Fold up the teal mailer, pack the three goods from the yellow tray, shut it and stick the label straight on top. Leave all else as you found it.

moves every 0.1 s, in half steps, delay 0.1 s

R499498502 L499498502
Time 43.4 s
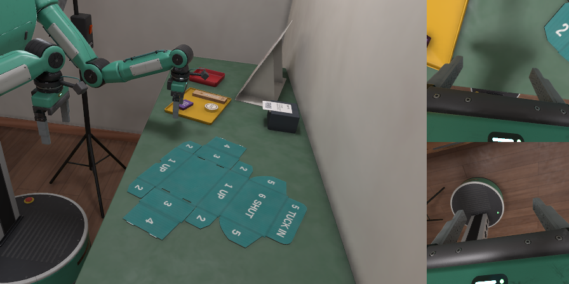C533 R404639457500600499491500400110e349598383 L481664551499600500492500400110e399643576

R499492502 L499492502
R499478502e502484501 L499478502e504478499
R497462503e502466501 L497462503e502462500
R497452503e502458501 L497452503e502454500
R497452503e502458501 L497452503e504454499
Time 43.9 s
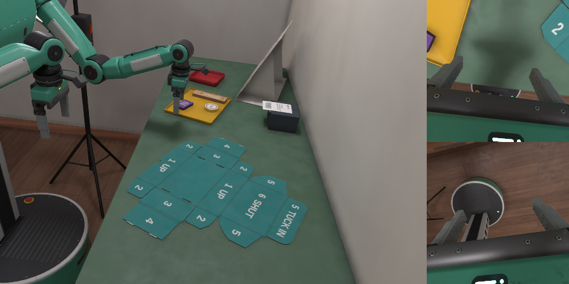C533 R404633457500600500491500400110e349594383 L482658551499600500492500400110e399639576

R499458502e502460501 L498458500e504456499
R499470502e500466502 L498472500e500460500
L499488502
hold
hold
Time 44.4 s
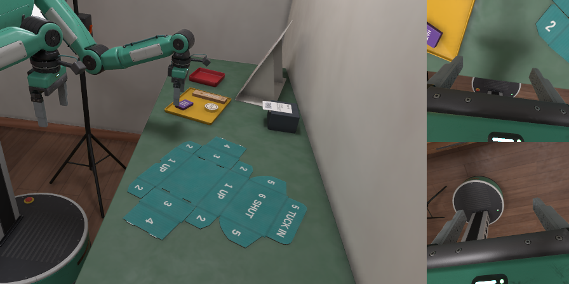C533 R404626457500600500491500400110e349584383 L481651551499600500492500400110e399629576

hold
hold
B501500499
B506500493
B515499483
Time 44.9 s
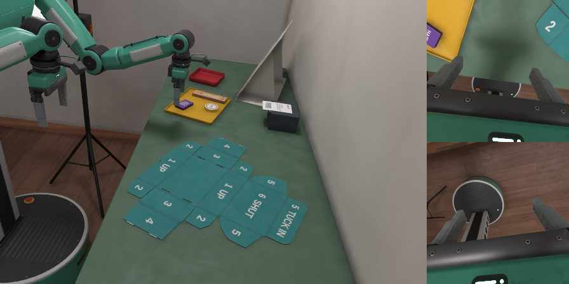C533 R404626457500600500491500400110e349585383 L482651551499600500492500400110e399629576

B525498471
B533496461
B541495452
B546495445
B550494440
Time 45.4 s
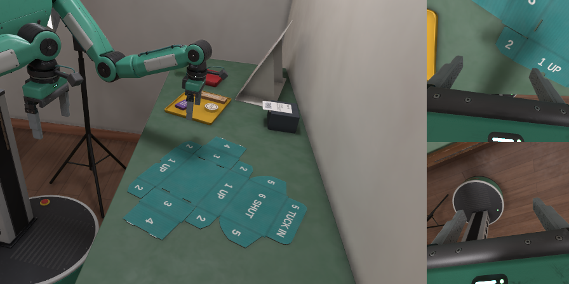C533 R409626441500600500477500403110e345585377 L499651523499600500478500402110e417629562

B551494439
B552494439
B551494440
B546494445
B540495452
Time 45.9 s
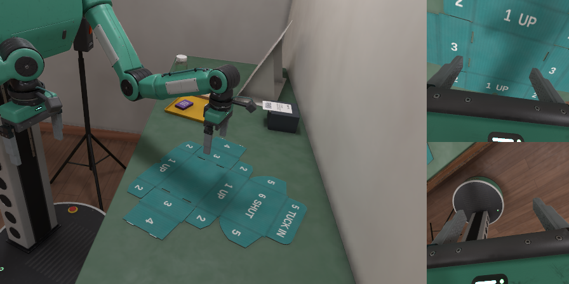C533 R411626413500600500456500410110e333584366 L517651473499600501456500410110e446629529

B533496460
B524498471
B515499481
hold
hold
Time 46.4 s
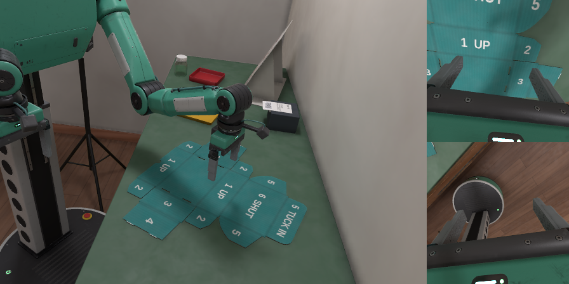C533 R408626399500600500445500416110e325584360 L521651446499600501446500416110e459630508

hold
hold
hold
hold
hold
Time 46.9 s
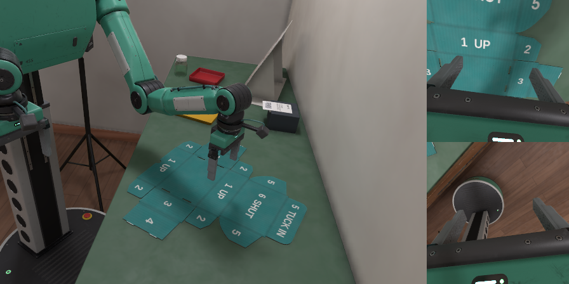C533 R408626399500600500446500416110e325584360 L521651446499600501446500416110e459629507

hold
hold
hold
R514506538519514501460 L531464500494502485460
R529512575538528503460 L564430499488504468460
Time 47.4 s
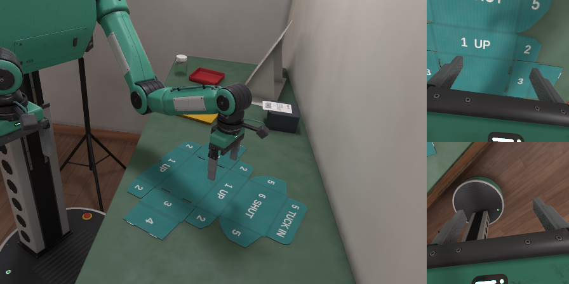C533 R409626400500600501444501417109e325584360 L521650446500600500446500416110e459629507

R534508588545536507460 L568422501487506464460
R534500586546538511460 L554428503488508468460
R533494582545538514460 L540436504491510471460
R533488581546540517460 L532444506491512473460
R533482574542540520476 L523456511493512479474
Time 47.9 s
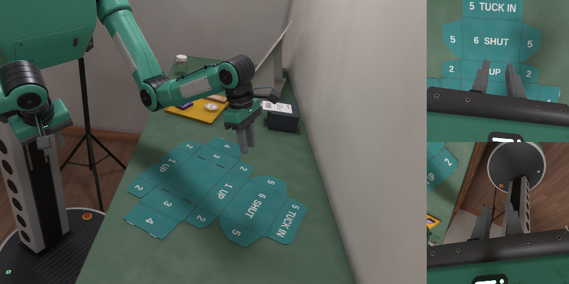C533 R418627423499590543419524447014e334595362 L537631446530595488441509420016e466627511

R536478571541542525500 L516466516496510483500
R541476566542542529500 L509480520499510486500
R544472559541542531500 L505492528500510490500
R544470553537542534500 L499502535500510494500
R547470548536542538500 L494510543501508498500
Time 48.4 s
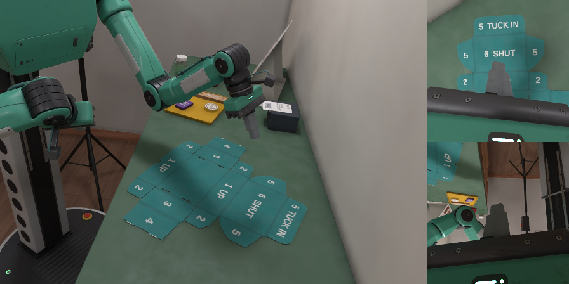C533 R429621440502567574401511492000e343605366 L541625451541589482435515426000e468629517

R552472543537542540500 L493522553504506501500
R556472535535544543500 L491528562505504505500
R559474529534544545500 L487538571506502509500
R561476522534542545500 L483542581507498511500
R565482515533542548500 L479546590506496515500
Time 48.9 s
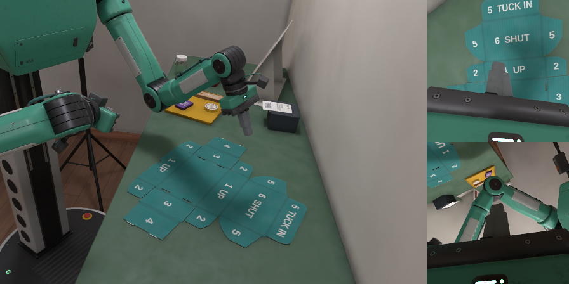C533 R445614450514542590410468529000e350612370 L538633467537592485431516429000e466637528

R566486508531542548500 L477548597506494517500
R555490505524534539500 L478540584506492515500
R541496500518526531500 L482530566505492513500
R534498498515522525500 L481526556505492513500e493510531
R534498496515522525500 L481524554505492511500e527498584
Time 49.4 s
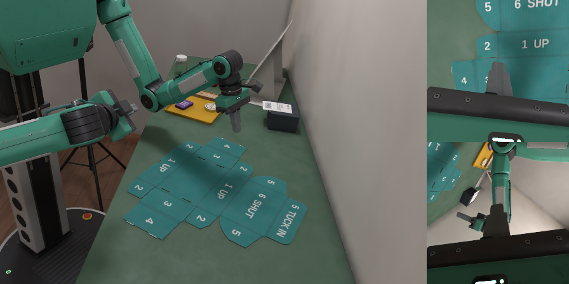C533 R460612451530528591441430541000e355614373 L532644488525596491434510426000e461644541

R545502491518528532500 L473532575504488516500e556480649
R557506488523534542500 L463540600505484521500e548472667
R566510484526540547500 L451544617505478528500e523470657
R568516475527542549500 L439542620503474530500e499472643
R549514475521532536500 L450528589503478522500e490478599
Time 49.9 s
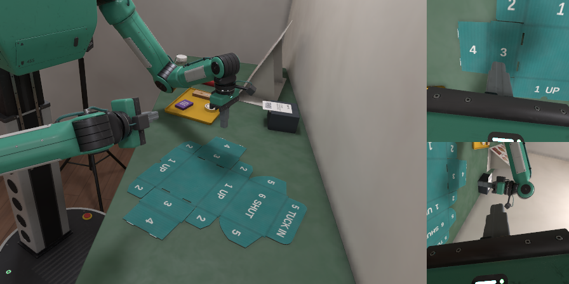C533 R475614447548524584484408536000e359614373 L523654513508600498445503417000e468640576

R519506487510516516500 L475512539503490512500
L491502506
hold
hold
hold
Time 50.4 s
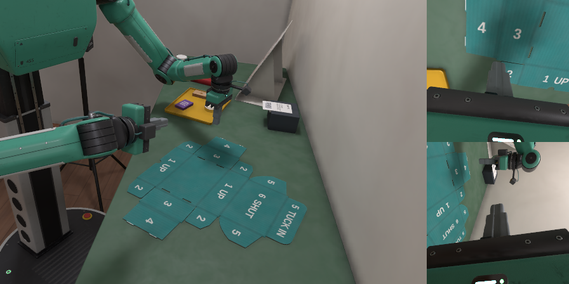C533 R480616444554524580499405530000e361612372 L518657521500600500451500413000e466638590

hold
R495496503 L497496503
R495496503
hold
hold
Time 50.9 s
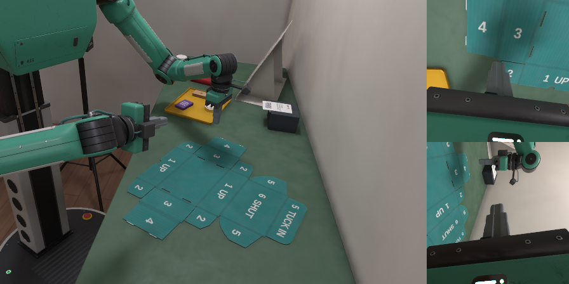C533 R479615445554524580498405530000e361612372 L518657521500600500451500413000e466638590

R517460520532510511500 L501484473496508493500e527480501
R537424540562518524500 L503468448495514487500e549464500
R547418540572522532500 L502466444497516486500e550462496
R549432525571524538500 L498472449495516489500e541466492
R549452513566524543500 L494476458495514489500e534470496
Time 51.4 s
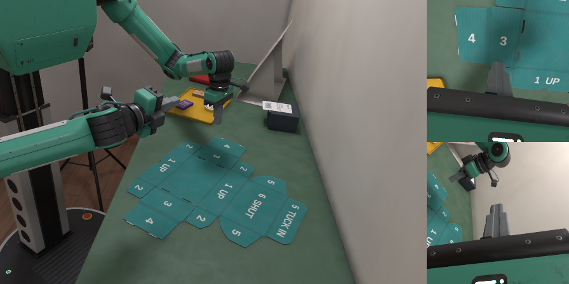C533 R488601451563501578518403487000e366616376 L519651511508600497442502418000e474632590

R547468507565526548500 L489480466498512490500e531472499
R547486505563526552500 L485484475499510494500e524478496
R546506501559526555500 L487490481499508496500e516484498
R542528496554528561500 L487494489499508496500e513486503
R535548493549530564500e561378470 L485498498500506498500e510488508
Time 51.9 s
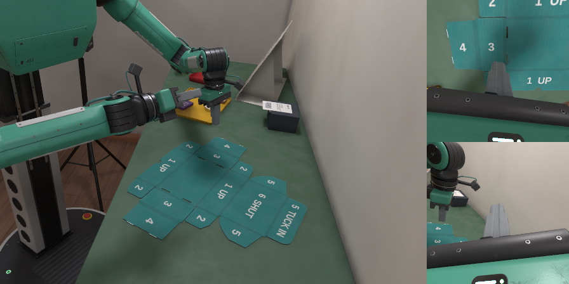C533 R501597453582496557546445430000e376604372 L516648503514599495435505424000e481625590

R522566490544532567500e559392487 L485502506e507488513
R509580494540532570500e558398500 L484504512500502502500e506484517
R492590494534534572500e558402508 L484506518503500503500e508478525
R478600495529534573500e560406516 L484510525503496503500e508474531
R459608494523536577500e560406524 L484512533503494503500e500480533
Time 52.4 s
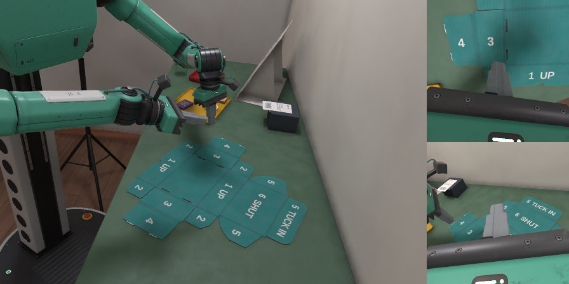C533 R505618451587534535535506406000e391575369 L513649506513599495434506426000e483620595

R441606494519536578500e559410531 L484512537501494506500
R418602492513538577500e557410537 L484514541502492508500e492498516
R400596488505538579500e554412544 L483514546502488508500e484494535
R385584484500538581500e545434540 L482514550502486508500
R372568483495538580500e530472528 L480514552502484510500
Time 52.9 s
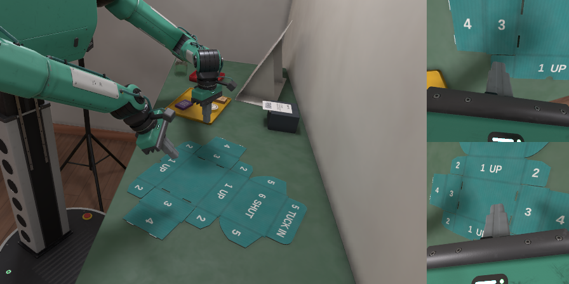C533 R486646448553583515485527405000e405552377 L509653517508600498440503420000e481617605

R355552481491536581500 L478516553500482510500
R357532480488532575500 L478514551500482510500
R411512489491518548500 L485506532501488506500
R467502500
R494500501501500504500
